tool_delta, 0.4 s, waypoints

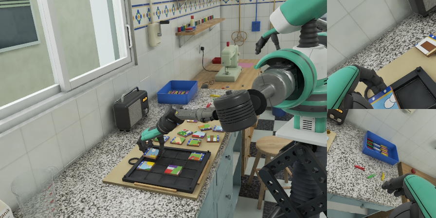R 506 306 1483, 0 100 0, -73 0 68, 96, tips 15 -12 123, 21 106 124, 4 106 125, -13 107 122, -28 104 102. L -93 583 1061, -7 99 11, 92 11 -37, 51, tips 15 -13 124, 24 -79 126, 6 -79 125, -10 -42 58, -21 -41 52. Base. Camera 638, -3 36 93, 100 8 0

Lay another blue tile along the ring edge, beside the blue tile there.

R499501500500501500500 L495500504500500500486t501492500i500504500m500503500r500501501l501500500 B500500500
